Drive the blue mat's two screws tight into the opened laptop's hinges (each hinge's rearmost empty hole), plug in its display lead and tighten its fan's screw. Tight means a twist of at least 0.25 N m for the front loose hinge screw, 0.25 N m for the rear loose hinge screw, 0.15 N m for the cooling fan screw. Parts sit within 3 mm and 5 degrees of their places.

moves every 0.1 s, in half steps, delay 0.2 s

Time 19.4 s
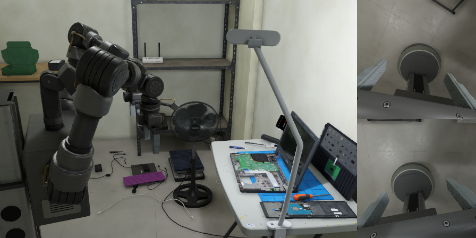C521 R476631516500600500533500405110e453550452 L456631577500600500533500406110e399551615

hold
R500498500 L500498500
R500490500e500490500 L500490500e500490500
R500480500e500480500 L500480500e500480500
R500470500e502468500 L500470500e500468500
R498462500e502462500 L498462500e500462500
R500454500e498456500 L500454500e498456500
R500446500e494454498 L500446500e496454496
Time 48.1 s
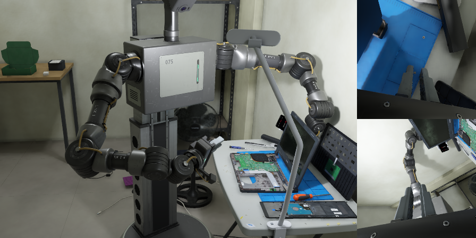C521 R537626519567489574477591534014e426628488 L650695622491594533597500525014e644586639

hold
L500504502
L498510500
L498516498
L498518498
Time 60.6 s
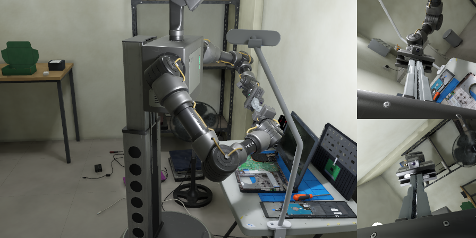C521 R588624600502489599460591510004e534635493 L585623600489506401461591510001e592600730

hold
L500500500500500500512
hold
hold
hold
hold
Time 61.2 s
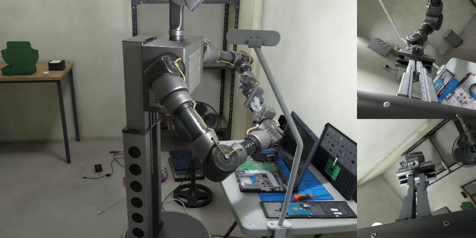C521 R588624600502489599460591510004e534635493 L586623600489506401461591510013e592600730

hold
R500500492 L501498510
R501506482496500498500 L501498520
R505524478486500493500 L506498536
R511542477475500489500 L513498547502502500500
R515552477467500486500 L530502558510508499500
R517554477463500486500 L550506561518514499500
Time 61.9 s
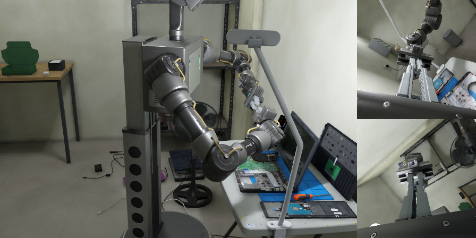C521 R589627597501495600463593505004e534631489 L586623605489506401461591510013e588597735

R517554477463500486500 L568512562522520499500
R516552475461500488500 L578514559526522496500
R516550475461500490500 L583518553528524496500e527450482
R516548475461500490500 L585520543528524494500
R518550473463500492500 L580522535528524494500
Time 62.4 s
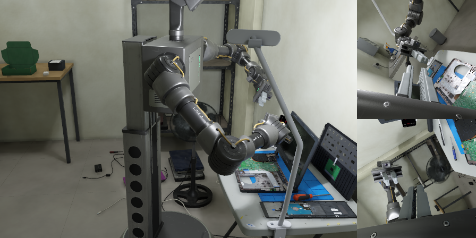C521 R593641591503526596473593475004e540621486 L601625620476523406465589530013e587585739

R518548473461500492500e528458500 L572520532530522492500
R518550473461500492500e530458502 L560516534531518490500
R518548473461498490500 L549514543533516486500
R518552471463498490500 L535510552533514486500
R520550471461500488500 L530506558533514484500
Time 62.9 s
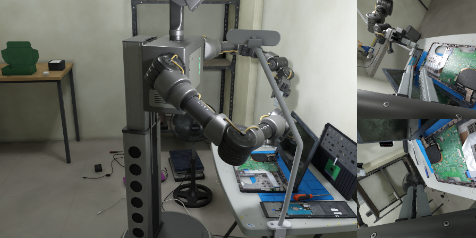C521 R598653584506556583480582446004e547612486 L619630630462546420478579557013e597573728

R522552471461500488500 L522506563533512482500
R522548471461498490500 L518506563531512480500
R522548471463498492500 L514506561531510480500
R522544471461498490500 L512508557531508478500
R522544469461500490500 L511512551531508476500
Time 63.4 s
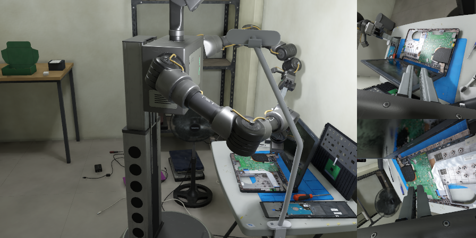C521 R603666577511579561488562422004e554607491 L625631646463571440495563577013e599559724

R522538469461498492500 L511514545529506476500
R524536466463498492500 L508514538528504474500
R526532464463496492500 L504516536526504474500
R524532462461496492500 L500512540526502474500
R526528460461496490500 L495506546526502474500
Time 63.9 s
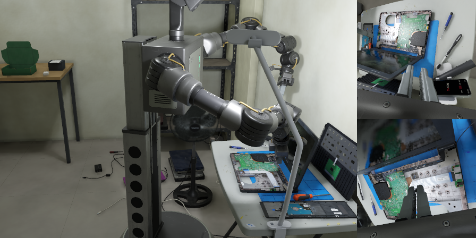C521 R609677569517593533494534406004e562603499 L628634657478590462509541591013e597551724

R525526458461496490500 L488500559528502474500
R526524460465496490500 L480496569529500476500
R522524471474496494500 L475488582529500478500
R517524485486498497500e511500523 L472482592531500480500e462476536
R514528495e505506516 L468476598531500482500e456478539
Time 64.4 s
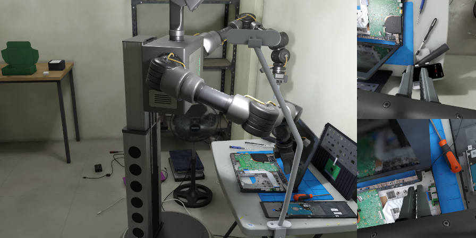C521 R616684559523597503499504400004e568601508 L625635672498599484516516597013e590546730

R514530497 L466474600531498484500e456484539
R510528499 L471478584525498486500e462492534
R510516501 L480484561517498491500
R506510500 L488492535510500495500
hold
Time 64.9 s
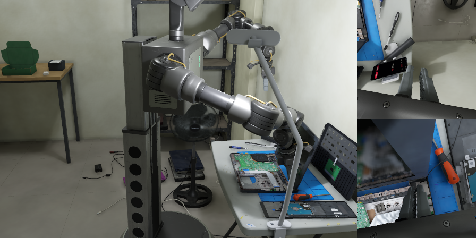C521 R619690558524597500499500400004e568603512 L618629695513599508516490598013e580543739

L500498500502500502500
hold
hold
R496508492
R493516486
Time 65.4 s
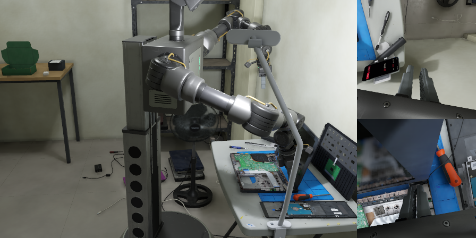C521 R620691557524597500499500400004e568603512 L617628697513599511516487598013e580543740

R493522488
R498520494
R500514498
R502508500
R500506502
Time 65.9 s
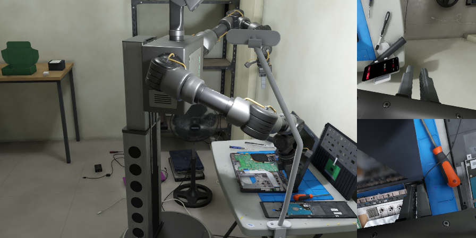C521 R619695555524597500499500400004e567606510 L617628697513599511516487598013e580543740

hold
R500504500
R500506500
hold
hold
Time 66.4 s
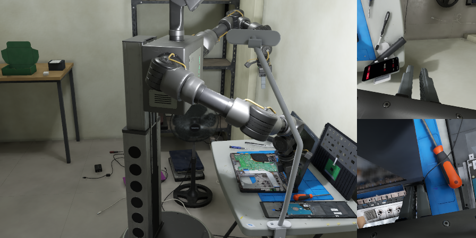C521 R619696555524597500499500400004e567606511 L617628697513599511516487598013e580543740

hold
R500498500
R500492500
R502490506
R505494510
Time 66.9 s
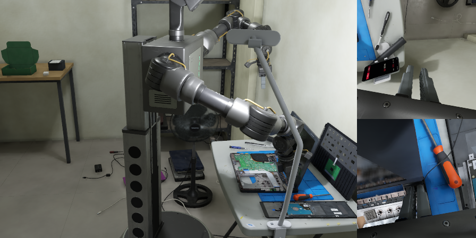C521 R619696555524597500499500400004e567606511 L617629697513599511516487598013e580543740

R502500508 L498500500
hold
hold
hold
hold
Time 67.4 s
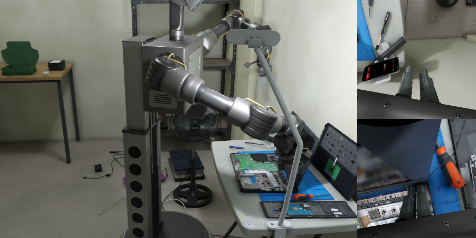C521 R620695557524597500499500400004e567606512 L617629697513599511516487598013e580543740

R500500500
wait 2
R500502500
R500504500
R500504500
hold
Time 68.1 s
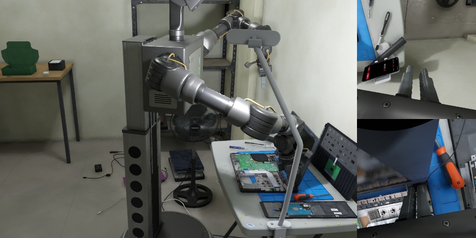C521 R620696557524597500499500400004e567606512 L617629697513599511516487598013e580543740

R500502500
R500504500
R500504500
R500504500
hold
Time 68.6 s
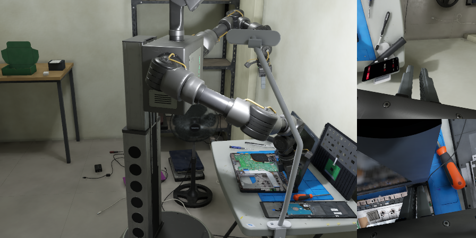C521 R620696557524597500499500400004e567607512 L617628697513599511516487598013e580543740

hold
R500500500
R500496500
R500494500
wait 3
R500502498
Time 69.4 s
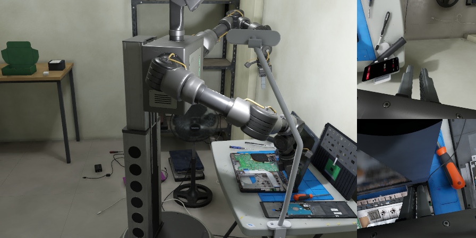C521 R620696557524597500499500400004e567606512 L617629697513599511516487598013e580543740

hold
hold
R500502500
R500504500
hold
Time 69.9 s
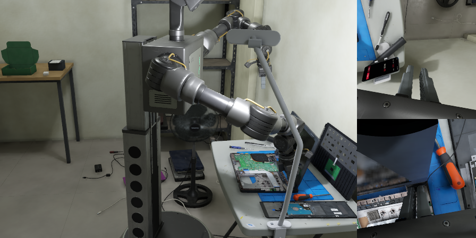C521 R620696557524597500499500400004e567606512 L617629697513599511516487598013e580543740

R500504500
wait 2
R498500500
R498496500
hold
R500496500
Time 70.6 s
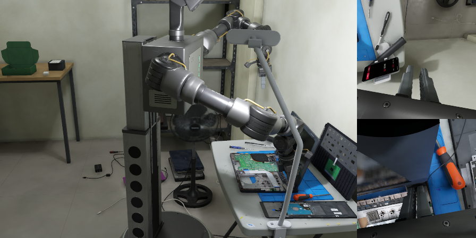C521 R620696557524597500499500400004e567607512 L617629697513599511516487598013e580543740

hold
R500498500
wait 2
R500502500
hold
R500502500
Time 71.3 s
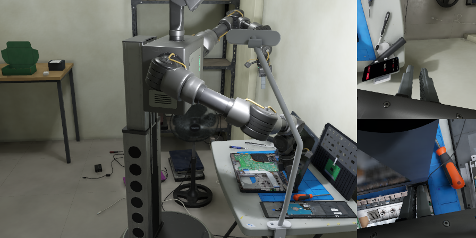C521 R620696557524597500499500400004e567606512 L617629697513599511516487598013e580543740

R500502500
hold
R500504500
hold
R500504500
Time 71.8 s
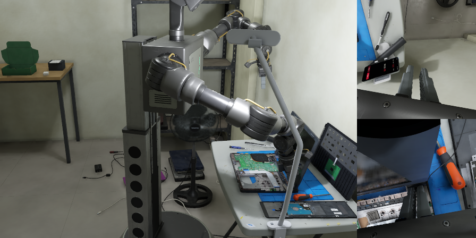C521 R620696557524597500499500400004e567607512 L617629697513599511516487598013e580543740

hold
hold
R500500500
R500500500500500500510
hold
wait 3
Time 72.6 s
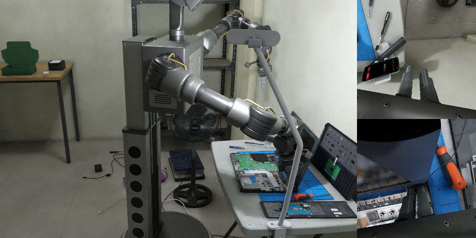C521 R620697557524597500499500400014e567607512 L617629697513599511516487598013e580543740

hold
R496490500
R494478500
R492466500504500502500e501476484
R488460505508502504500
R487458511520502507500
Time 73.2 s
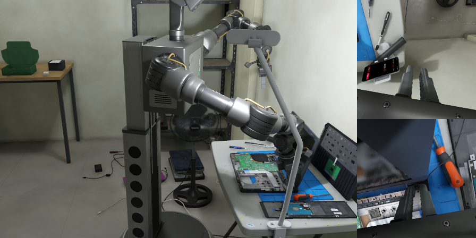C521 R619693557524597501499501400014e567605511 L617629697513599511516487598013e580543740

R483460519531502512500
R483462519537502516500
R481462521537502516500
R481462519537502514500
R481460521537502514500
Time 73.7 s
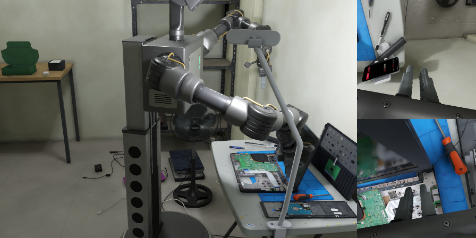C521 R615683561514596524496525403014e564602502 L617629697513599511516487598013e580543740

R481458519539502514500
R479458517537502512500
R479456517537502512500
R479454517539502512500
R479452517539502512500
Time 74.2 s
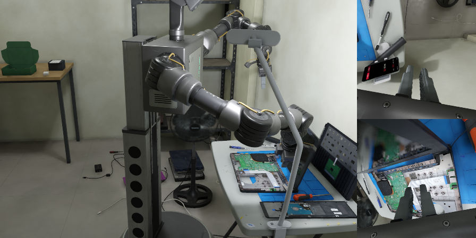C521 R610672566505585553490553416014e557604494 L617629697513599511516487598013e580543740

R477450515539502512500e470512472
R477450515539502512500e470512474
R477448513539502512500
R475448516539502512500
R477446513539504510500
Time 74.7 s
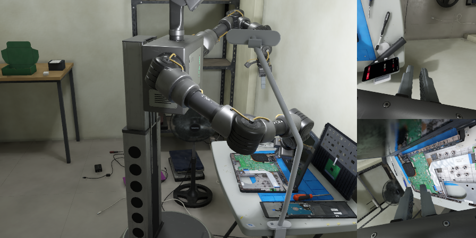C521 R604660570498562578481577439014e550608487 L617629697513599511516487598013e580543740

R475446514539504512500
R473444512539504512500
R471442514539504510500
R471444514539504510500
R471444514539504510500
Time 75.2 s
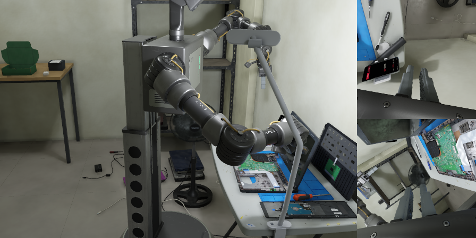C521 R598646573497533594472590467014e541616483 L617629697513599511516487598013e580543740

R471444512539506512500
R469444512539506510500
R469444512537506510500
R473452510531504508500
R480464507524504507500
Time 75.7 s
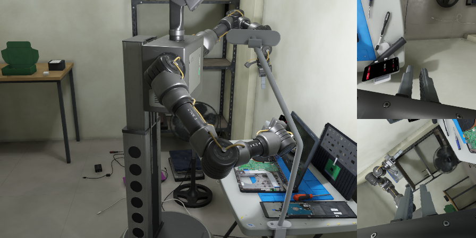C521 R590631576500501600463593499014e529627482 L617629697513599511516487598013e580543740

R490482503514502503500
R496494502
hold
hold
hold
B500500498
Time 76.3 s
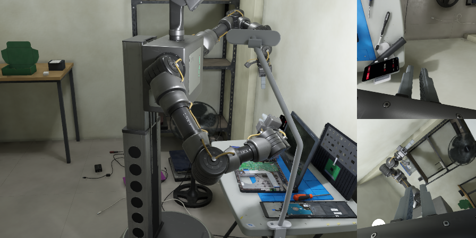C521 R587626577502490599460591510014e524632483 L617629697513599511516487598013e580543740

B500500489
B500500476
R500500496 L502500498 B500500462
L502498494 B500500450
B500500440
B500500431
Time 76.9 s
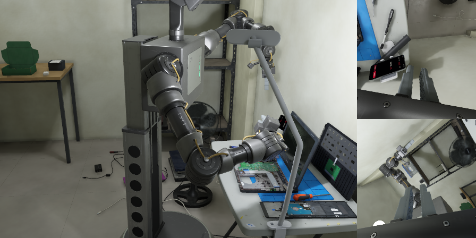C521 R584626569509490599461591513014e512632480 L623629687514599510523487596013e591543730

R498500498 L500500498 B500500426
B500500421
B500500417
B500500417
B500500420
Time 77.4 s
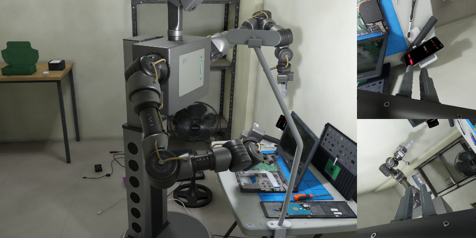C521 R570626546534490594465591522014e475632478 L637629650516599506547487587013e618543698

B500500424
B500500431
B500500437
B500500449
L500500502 B500500459
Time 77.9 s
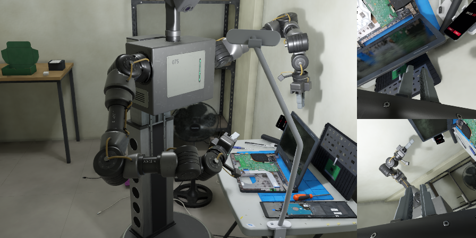C521 R548627526558490581473591531014e440632485 L641629608517599502569487572013e635543661

R502500502 L500500504 B500500472
B500500485
R504500504 L500500504
L502500504
hold
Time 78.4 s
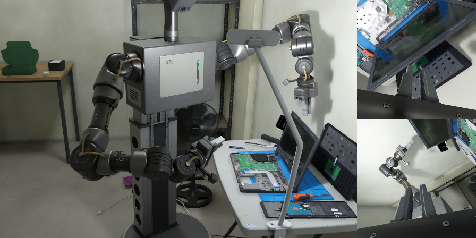C521 R538627519566490574476591533014e429632490 L639629591517599500576487564013e639543647

hold
hold
L516504503502506502500
L535510510504512504500
L557520517506520506500
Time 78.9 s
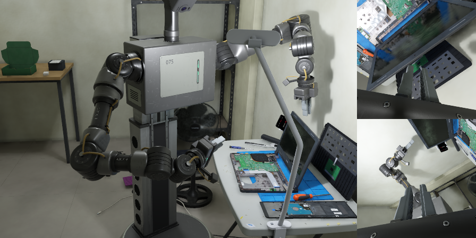C521 R538627520566490574476591533014e429632490 L639629592517599500576487563013e639543648

L571528522508526507500
L576538523510530507500
L568546524513530509500
L550558525513528511500e507516482
L534568528515524513500e508520473
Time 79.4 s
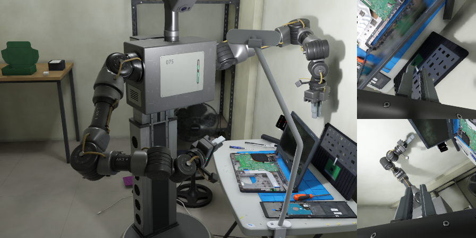C521 R538627520566490574476591533014e429632490 L655635596511599504588488546013e640550650

L518574531515520513500e512538471
L506578532515516513500e512544473
L496576532515512513500e511544475
L490572535515510511500e509546479
L486566537513508511500
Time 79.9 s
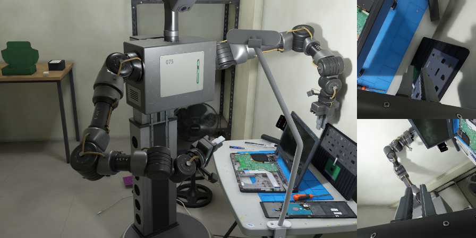C521 R538627520566490574476591533014e429632490 L661653604501599516596495528013e643558643

L486562539513506509500
L486558541512506505500
L487554543510506503500e502542500
L487548543510504503500
L487546547510502503500
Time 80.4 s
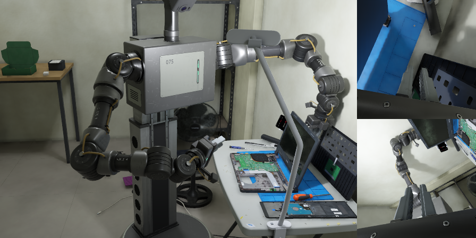C521 R538627520566490574476591533014e429632490 L658670614494596528598500521013e644568640

L487544545510502501500
L487540545508500502500
L487536543506498502500e499530518
L485534543506496500500e499530520
L484534541506492500500e499530516
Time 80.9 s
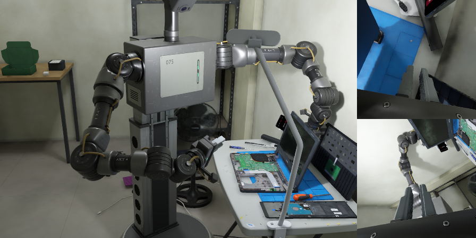C521 R538627520566490574476591533014e429632490 L654681625492593536598500520013e644575642

L484532537506490502500
L482530537506488502500
L482528533504486502500e497524516
L482526533504484502500e495524520
L484524531504486500500
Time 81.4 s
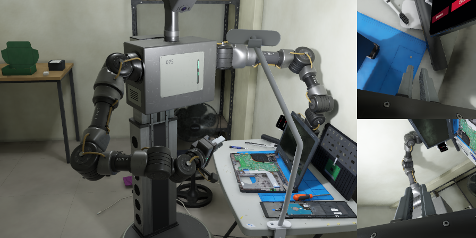C521 R538627520566490574476591533014e429632490 L650689635489591540596500527013e644582645

L486518525502488500500
L489514517502492500500
hold
hold
hold
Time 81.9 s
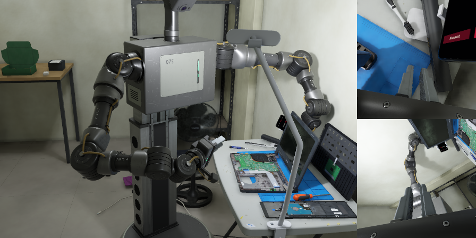C521 R538627520566490574476591533014e429632490 L647694641484590541593500537013e643585648

hold
L498504500
L498508500
L496514500
L496518498
L494520498e498518498
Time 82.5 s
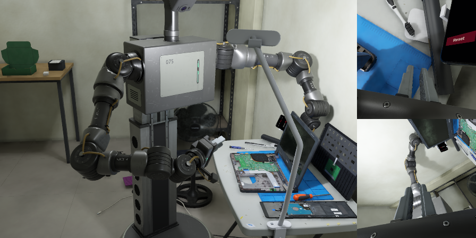C521 R538627520566490574476591533014e429632490 L646696641484590541593500537013e643586647

L494518500e498522500
L494516500
L496512500
hold
hold
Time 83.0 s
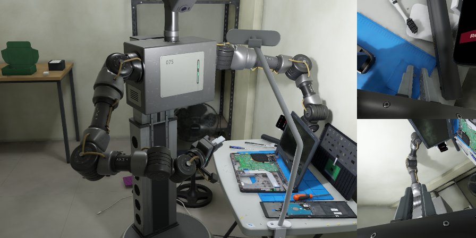C521 R538627520566490574476591533014e429632490 L645700641484590541593499537013e643590647

hold
L500500500
L500496500
hold
hold
hold
